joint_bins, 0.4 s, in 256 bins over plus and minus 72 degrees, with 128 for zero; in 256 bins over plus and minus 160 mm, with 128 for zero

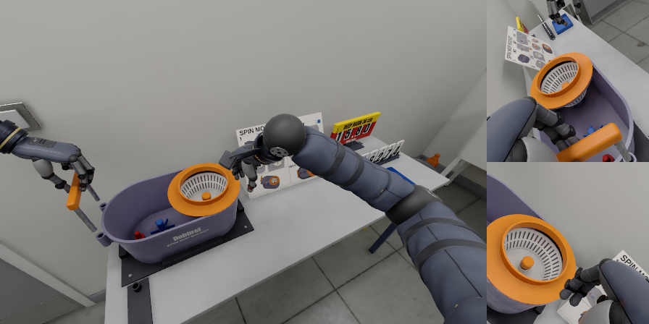R joints 66 30 -55 118 51 -94 45, 503 -51 294, 0 0 -100, 91 42 0, 40, tips 15 20 124, 23 74 126, 6 75 125, -10 40 66, -21 39 59. L joints 88 67 -79 80 121 -86 -55, 512 367 312, -13 -2 -99, -32 95 2, 13, tips 15 -32 124, 24 -60 126, 6 -60 126, -10 -43 56, -22 -41 51. Torso joints 740. Base. Camera 134 -9 675, 76 -8 -65, -11 -99 0

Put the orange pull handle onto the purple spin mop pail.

128 128 128 128 128 128 128 107 128 128 128 128 128 128 128 128 128 128 128 128 128 128 128 121 129 128 128 130 133 123 1 128 128 128 128 128 128 128 128 128 128 128 128 128 128 128 128 128 128 128
